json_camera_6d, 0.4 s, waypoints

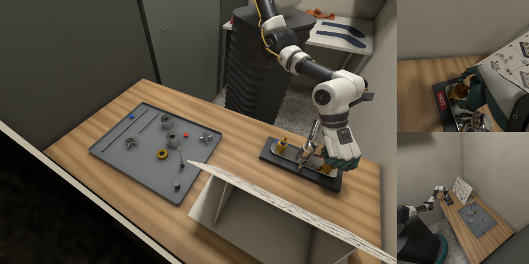R 426 92 566, 16 62 77, 20 74 -64, 27, tips 3 17 124, 27 73 125, 6 45 69, -10 42 61, -22 41 56. Base. Camera 589, -4 -65 -76
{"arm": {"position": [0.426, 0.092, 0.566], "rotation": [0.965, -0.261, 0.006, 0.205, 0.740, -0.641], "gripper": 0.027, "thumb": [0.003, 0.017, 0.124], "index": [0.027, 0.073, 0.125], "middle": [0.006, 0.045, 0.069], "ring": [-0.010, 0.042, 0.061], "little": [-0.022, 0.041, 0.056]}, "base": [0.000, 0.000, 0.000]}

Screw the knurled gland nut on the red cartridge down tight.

{"arm": {"position": [0.425, 0.092, 0.566], "rotation": [0.965, -0.261, 0.006, 0.204, 0.740, -0.640], "gripper": 0.000, "thumb": [0.003, 0.037, 0.124], "index": [0.028, 0.054, 0.123], "middle": [0.006, 0.045, 0.068], "ring": [-0.010, 0.042, 0.062], "little": [-0.021, 0.041, 0.055]}, "base": [0.000, 0.000, 0.000]}
